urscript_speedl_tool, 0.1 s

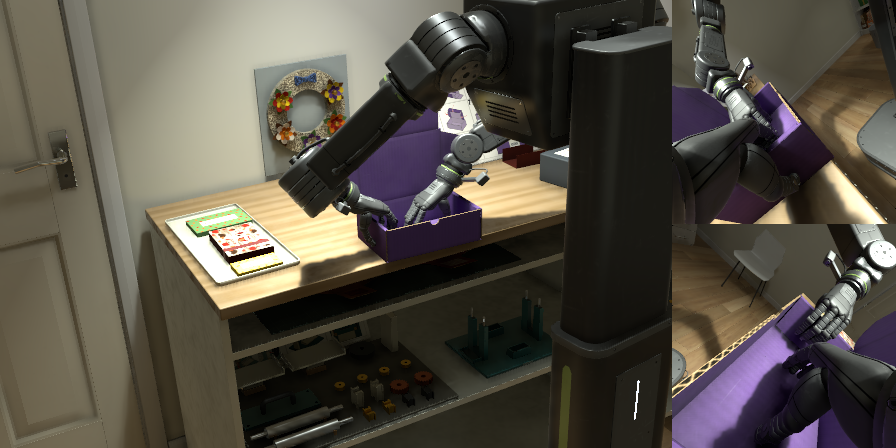R 167 744 1641, -2 100 0, -91 -2 -40, 76, tips 12 -5 104, 18 83 105, 3 84 105, -10 83 102, -23 83 89. L 47 724 1573, 11 99 5, -92 12 -38, 28, tips 13 -24 103, 18 -64 105, 3 -64 105, -10 -69 102, -23 -62 92. Base. Camera 1597, -3 40 92, 100 7 0

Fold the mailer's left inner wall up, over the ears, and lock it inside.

speedl(in_tool([0.000, 0.000, 0.000, 0.00, 0.00, 0.00]), a=5) # right
rq_move(23) # right
set_thumb([0.000, 0.000, 0.000]) # right
set_index([0.000, 0.000, 0.000]) # right
set_middle([0.000, 0.000, 0.000]) # right
set_ring([0.000, 0.000, 0.000]) # right
set_little([0.000, 0.000, 0.000]) # right
speedl(in_tool([-0.004, -0.002, -0.022, -0.13, 0.00, 0.01]), a=5) # left
rq_move(205) # left
set_thumb([0.010, -0.016, -0.002]) # left
set_index([0.000, 0.027, -0.006]) # left
set_middle([0.000, 0.015, -0.007]) # left
set_ring([0.000, 0.016, 0.000]) # left
set_little([0.000, 0.014, 0.000]) # left
set_base([0.000, 0.000, 0.00])
